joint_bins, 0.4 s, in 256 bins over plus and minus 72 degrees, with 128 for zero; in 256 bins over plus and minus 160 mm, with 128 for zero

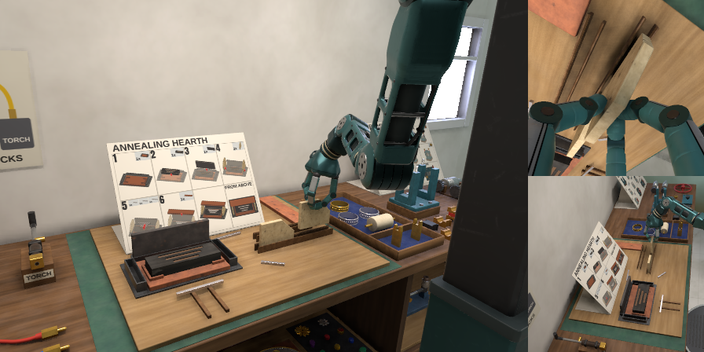R joints 29 12 90 29 -72 153, 476 -128 919, 0 21 -98, -100 -2 0, 6, tips 0 -19 152, 7 4 148, -7 4 148. Torso joints 813. Base. Camera -322 524 1320, 82 -49 -30, -51 -86 3

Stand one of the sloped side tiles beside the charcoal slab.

128 128 129 128 127 128 0 128 128 128 130 127 128 126 127 128 128 128 128 128
